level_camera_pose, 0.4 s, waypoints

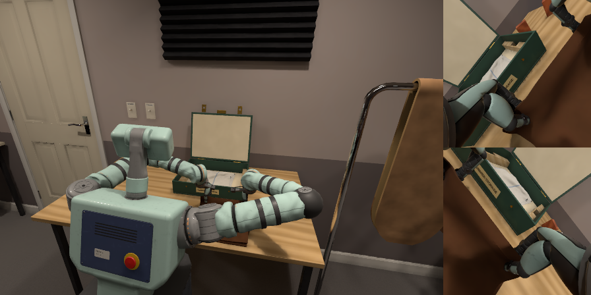R 123 640 870, 0 100 -9, 5 9 99, 4, tips 13 22 105, 17 38 104, 5 38 106. L -62 639 907, -3 100 -9, -32 -9 -94, 6, tips 12 -21 105, 18 -39 104, 3 -39 106. Base. Camera 703, 0 37 93, 100 -1 0
R531660468500600491505509599004t500500500i500500500m500500500 L484660477497600491468491406006t500500500i500500500m500500500 B500500500

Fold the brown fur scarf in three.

R529652460500600499505501600001t502523493i498487493m499492495 L483652469500600500468500405000t502474492i497514493m502509495
